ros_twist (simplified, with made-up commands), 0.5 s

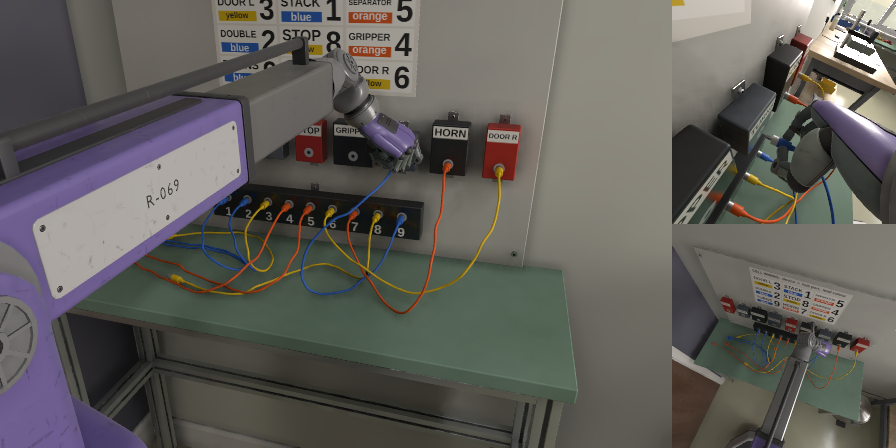R 870 80 1014, 30 18 -94, 30 -95 -9, 0, tips 18 36 104, 19 59 104, 7 33 70, -8 29 64, -17 31 56. Base. Camera -27 -363 1367, 76 49 -42, 54 -84 -1

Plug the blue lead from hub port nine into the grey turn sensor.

twist: {linear: {x: 0.017, y: 0.001, z: -0.003}, angular: {x: 0.00, y: -0.02, z: -0.02}}
gripper: {position: 0.000}
thumb: {thumb_x: 0.000, thumb_y: 0.006, thumb_z: -0.002}
index: {index_x: 0.001, index_y: -0.003, index_z: -0.003}
middle: {middle_x: 0.000, middle_y: 0.000, middle_z: 0.000}
ring: {ring_x: 0.000, ring_y: 0.000, ring_z: 0.000}
little: {little_x: 0.000, little_y: 0.000, little_z: 0.000}
cmd_vel: {linear: {x: 0.000, y: 0.000}, angular: {z: 0.000}}
